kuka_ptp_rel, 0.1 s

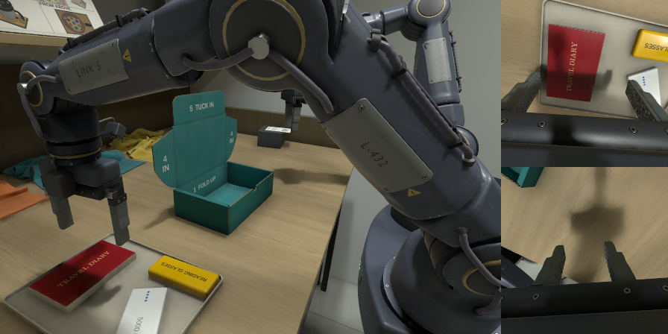R joints -5 19 6 91 -22 75 -24, 460 -214 183, 0 1 -100, 66 -75 0, 50. L joints 18 41 11 62 -28 76 -83, 574 369 99, -1 0 -100, -98 -18 1, 109. Torso joints 451. Base. Camera 173 576 363, 44 -82 -36, -87 -49 4

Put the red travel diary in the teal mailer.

R: PTP_REL {A1 0.02, A2 -0.06, A3 -0.01, A4 0.07, A5 0.01, A6 -0.04, A7 -0.02}
R: GRIP(49.2)
L: PTP_REL {A1 0.57, A2 1.86, A3 -0.36, A4 -1.27, A5 -0.51, A6 -0.80, A7 -1.34}
